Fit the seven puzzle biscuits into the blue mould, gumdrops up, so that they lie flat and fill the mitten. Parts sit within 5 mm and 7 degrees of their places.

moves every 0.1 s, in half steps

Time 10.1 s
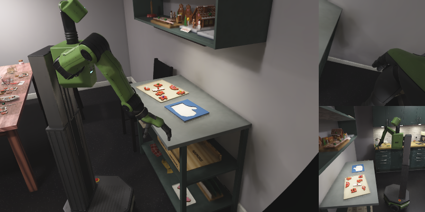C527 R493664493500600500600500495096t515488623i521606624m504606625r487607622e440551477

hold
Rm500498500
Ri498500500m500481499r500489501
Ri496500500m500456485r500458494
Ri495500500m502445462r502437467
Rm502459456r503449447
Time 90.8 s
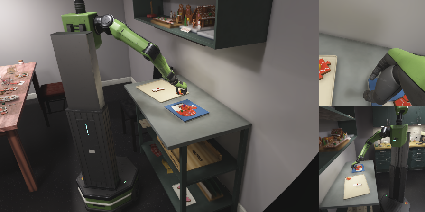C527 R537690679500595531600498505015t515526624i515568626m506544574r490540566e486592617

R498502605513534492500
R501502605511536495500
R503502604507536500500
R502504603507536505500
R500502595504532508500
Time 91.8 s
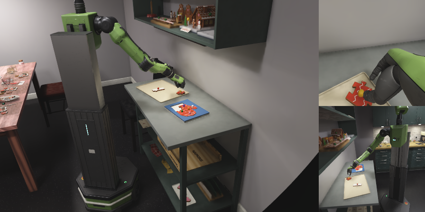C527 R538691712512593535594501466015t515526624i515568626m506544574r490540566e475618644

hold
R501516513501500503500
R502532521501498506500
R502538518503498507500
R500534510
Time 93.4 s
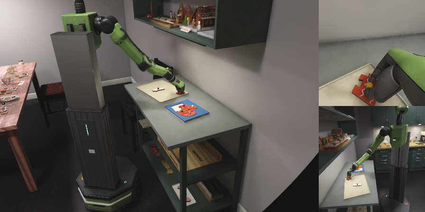C527 R538702716507593537594507467005t515531624i516559625m506543571r490540563e471621654

R500470500501500496500
R498466499499500494500r500501499
R497456501499500494500
R497454501499500494500
R497470501501500496500
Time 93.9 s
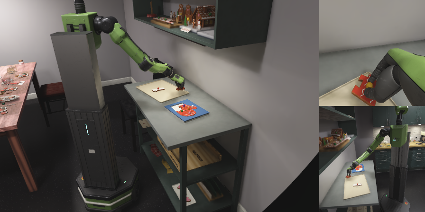C527 R538691715511593536594502467005t515532624i516559626m506543570r490541562e474618647

hold
hold
hold
hold
R499496484503486495500
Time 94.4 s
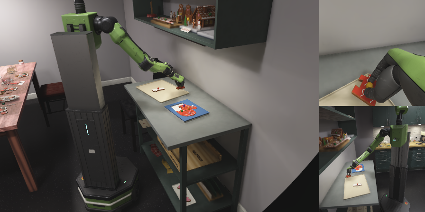C527 R538690716512592537595501468005t515532624i516559626m506543570r490541562e475618646

R497490466508472491500
R496486453510466492500
R495486448508466496500
R494490442506464499500
R495492436503464502500
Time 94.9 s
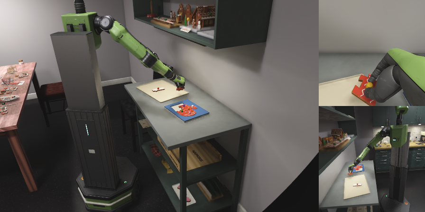C527 R537687702502589546600498500005t515532624i516559626m506543570r490541562e481606627

R497494427498466506500
R497496423496466509500
R497496416494468513500
R499498410493468514500
R500500405491470516500
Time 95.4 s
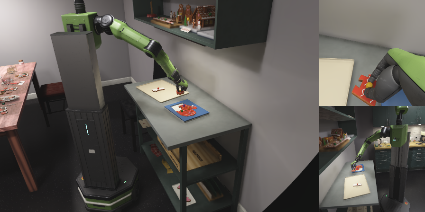C527 R535686679479590538595509530005t515532624i516559626m506543570r490541562e489588618

R498500401491472516500
R494500399493474514500
R490504398495476511500
R485512398498480506500
R480520402502484501500
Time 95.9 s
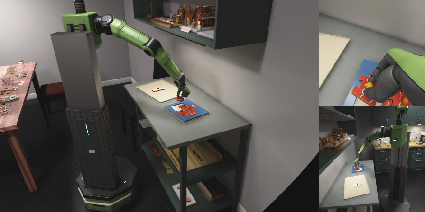C527 R533688651464589528585519549005t515532624i516559626m506543570r490541562e488584613

R476528418505490496500
R475534437506494495500t501504500i501497499
R483534464504496491500
R490530486502498489500
R495518497500500493500
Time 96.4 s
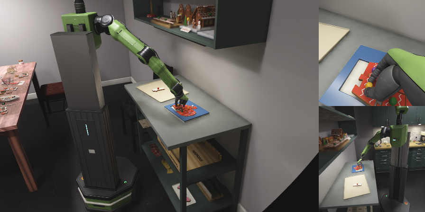C527 R528696639469590530584511554004t515532625i516559626m506543570r490541562e479595609

hold
hold
hold
R500502500499498497500
R500504500499496494500
hold
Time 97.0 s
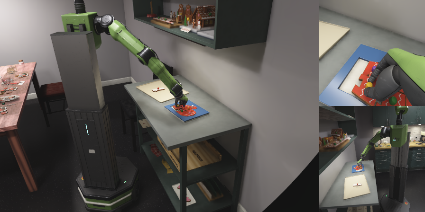C527 R528697639470591529583510555004t515532625i516559626m506543570r490541562e479596609

hold
R500504500499500497500
R497508501
R497510501501500496500
R497510501
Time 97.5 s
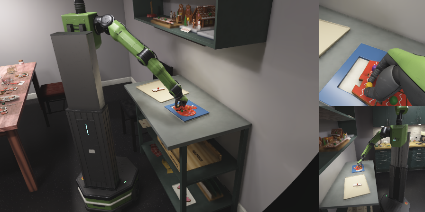C527 R528699639472592529583508555004t516532625i516559626m506543570r490541562e478598609

R497510501501500496500
R498510499
hold
hold
hold
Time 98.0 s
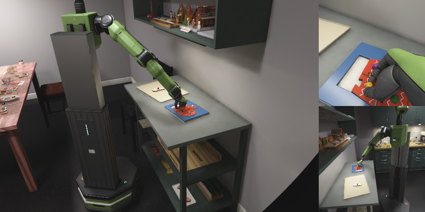C527 R528701639474592529583506555004t516532625i516559626m506543570r490541562e477600610

Rt500501500i500498500
R500498500t499500500i500499500
R500496500t500498500i500502500
R499494502501500503500t500497500i500503500
R499480504500500507500t501496500i500504500
R499466512498498513500t500495500i499507500m500500501r500500501
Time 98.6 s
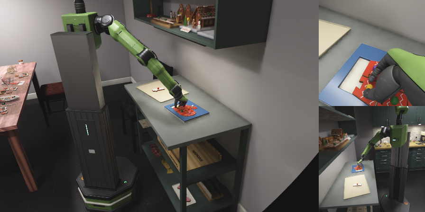C527 R528698639471591529583509555010t516528625i516563626m506543570r490541562e478597609

R494462537498496513500m500500502r500499503
R486466566501494513500m500500502
R477476586502494511500m500500502r500499503
R469484595503498507500m500500502
R466492595505502503500m500500502
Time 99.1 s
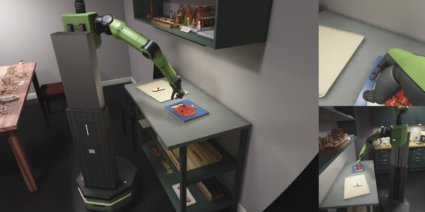C527 R522691660461588528580517558015t515525625i515568626m506543573r490540566e485587611

R466496595507504500500t500501500
R463498596508506498500
R460500594509508497500
R459502591509510497500
R458502593511514495500
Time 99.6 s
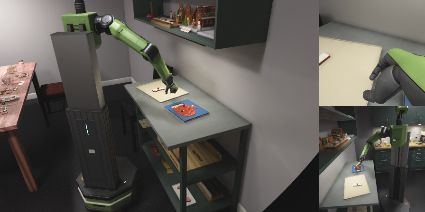C527 R512691686466586538584510553014t516526625i515568626m506543574r490540566e484591613

R458502593511516495500
R458500593509516494500
R458502593508516496500
R459502595508516496500
R460502594504516498500
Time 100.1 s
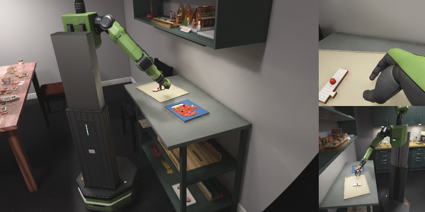C527 R501691712476584549592503540014t516526625i515568626m506543574r490540566e474608618

R461502595501518498500
R462502598499516502500
R464500592498514503500
R479500556
hold
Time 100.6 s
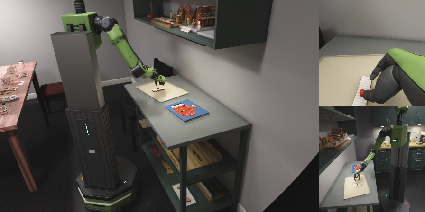C527 R493692732481584551596504529014t516526625i515568626m506543574r490540566e462625633

R501500498
hold
R499502502
R494516515499502502500
R491530528
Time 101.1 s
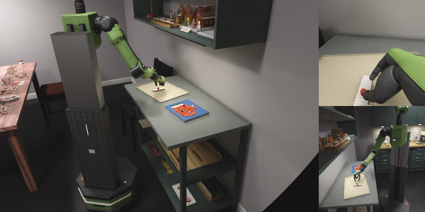C527 R492694734480584551596505528014t516526625i515568626m506543574r490540566e460626634

R490536525499500502500
R494534515497500501500
R497528508499500502500
R499522502t500506500i500494500
R500514500
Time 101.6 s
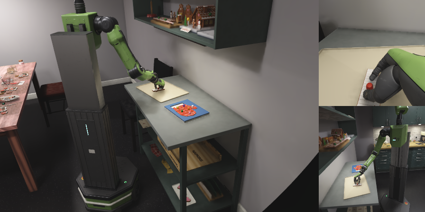C527 R491702737479584550596507529010t516529625i515565626m506543574r490540566e456630642

R501506498t499506500i500493500
R500502500t500504499i501494499
R500504500t500504499m500500498r500501498
Rt500505499i500496499m500500497
R500500500r500500497
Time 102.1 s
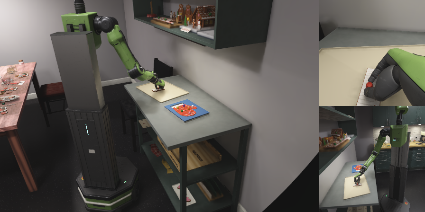C527 R491702737479584550596507529004t515532625i516560626m506543572r490541564e455630642

R500492500m500500498r500500498
R500482500
R500470500
R498464499499500497500
R498456499
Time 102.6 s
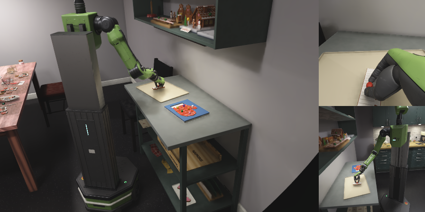C527 R491695737480584550596506528004t515533625i515560626m506544570r490541562e457628640

R498454499501500498500
R497470501501500498500
hold
hold
hold
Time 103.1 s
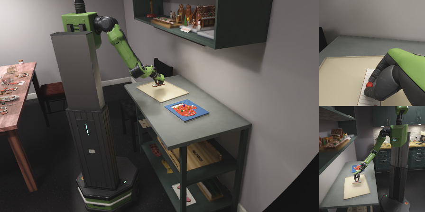C527 R491690737481584550596505528004t515533625i515560626m506544570r490541562e460627637

R518490456508494498500
R536480413516488499500
R545480395513484502500
R549484398507484505500
R550490403500484507500
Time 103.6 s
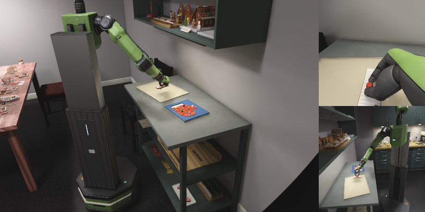C527 R501686714473580554592504540004t515533625i515560626m506544570r490541562e473610620

R550494406496486509500
R551496409493486510500
R553498405492488509500
R554500404490492510500
R554502404492494509500
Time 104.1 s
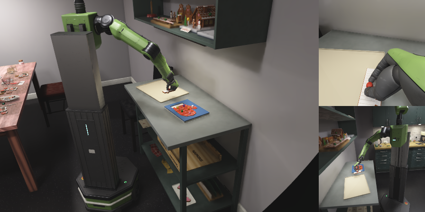C527 R515686688460580545586515549004t515533625i515560626m506544570r490541562e486590615

R550502403493496507500
R545504402494500505500
R541510402495504504500
R535518400499508502500
R527526412501514498500
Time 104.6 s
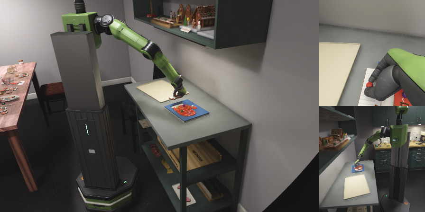C527 R527689661458580543587521546004t515533625i515560626m506544570r490541562e486589613

R518532428502516497500
R507534454503512492500
R501532481504506491500
R498520496502502494500
hold
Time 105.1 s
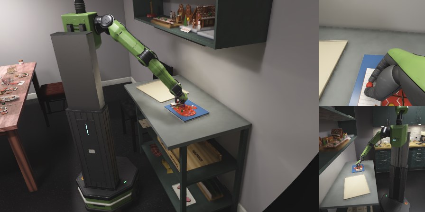C527 R529696653466581548591515539004t515533625i515560626m506544570r490541562e479599612

R500500500498500499500
hold
hold
R500500500497502501500
hold
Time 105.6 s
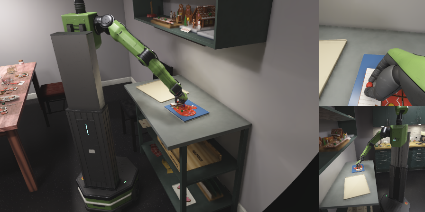C527 R529696653466581547591516539004t515533625i515560626m506544570r490541562e479599612

R500500500499502502500
hold
R500504500501500498500
R498508499
R497510501499500497500
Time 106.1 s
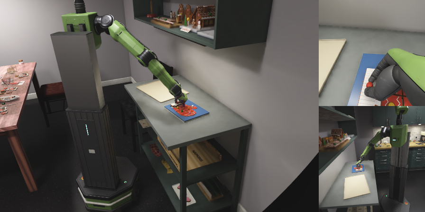C527 R529698653467582548591515538004t515533625i515560626m506544570r490541562e478600612

R499510502501500496500
R500510500
R498508499501500496500
R497508501
R496508499
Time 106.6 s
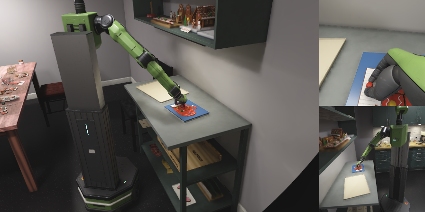C527 R528700653470582548592512538004t515533625i515560626m506544570r490541562e476603613

R497506498
hold
R500500500500500500500
hold
Rt501503499i500497499
Rt500501500i500499500
R500498500t500499500i500501500
R500496500t500498500i500503500
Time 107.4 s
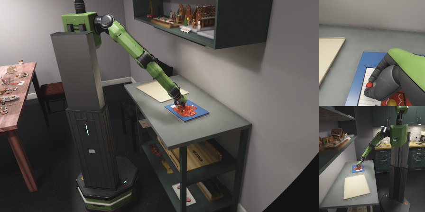C527 R528701653470582548592511538005t515532625i515561626m506544570r490541562e476603614

R500494500501500503500t500501500i500501500
R500480500500498507500t500499500i500501500
R499462497501496513500t500493500i499508500m500500502r500500502
R498444489503488517500t500484500i499516500r500500503
R496434478508480517500m500500502
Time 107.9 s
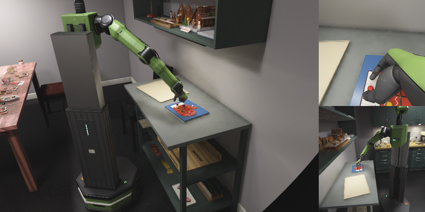C527 R528691651459578547588520544021t515521625i515573626m506544572r490541565e480596611

R493432471509478518500m500500502
R490432469508478517500
R488436468506478516500r500499501
R489444470504482515500
R492466483503490509500
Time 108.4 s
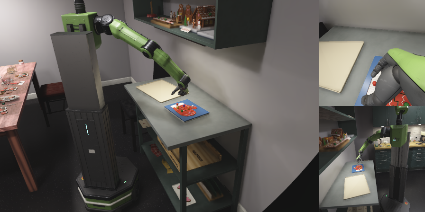C527 R525674642440568542574529560030t515516625i515578626m506543574r490540566e486586611

hold
hold
R497500501
hold
hold
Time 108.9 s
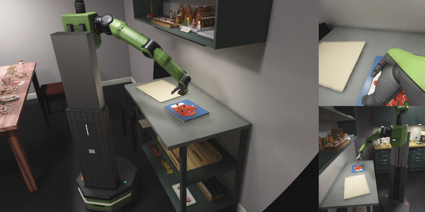C527 R524674642439567542574529561030t515516625i515578626m506544574r490540566e486586611

R498500499
hold
R498500499
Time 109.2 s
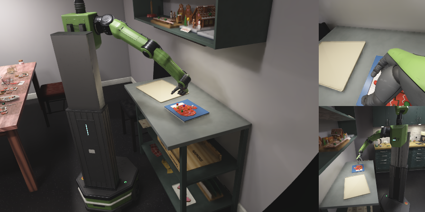C527 R524674642439567542574529561030t515516625i515578626m506544574r490540566e486586611

hold
hold
hold
hold
hold
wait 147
done
